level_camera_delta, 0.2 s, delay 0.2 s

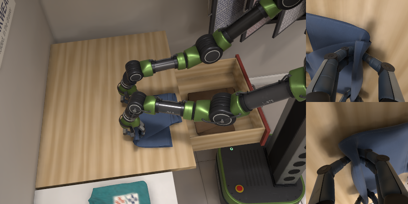R -156 1260 973, 22 98 0, 98 -22 0, 8, tips 0 -18 142, 12 7 146, -12 8 146. L -136 1260 791, 21 98 3, -97 22 -12, 7, tips 0 15 143, 12 -9 147, -12 -9 146. Base. Camera 1453, -4 79 61, 100 5 0

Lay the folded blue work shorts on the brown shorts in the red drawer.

R518459502500503507492t500518493i500482491m500481491 L518459502499500508494t500479490i500520490m500519491 B500500500
